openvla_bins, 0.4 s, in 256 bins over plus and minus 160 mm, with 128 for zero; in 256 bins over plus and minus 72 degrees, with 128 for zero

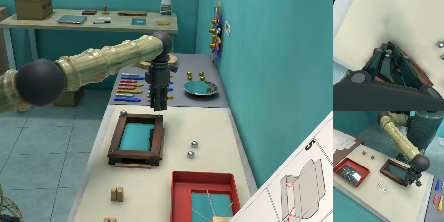R -30 -25 1344, -3 89 46, 41 43 -81, 20. Base. Camera 694, 3 -89 -45

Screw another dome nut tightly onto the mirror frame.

130 139 134 128 127 128 35 128 128 128
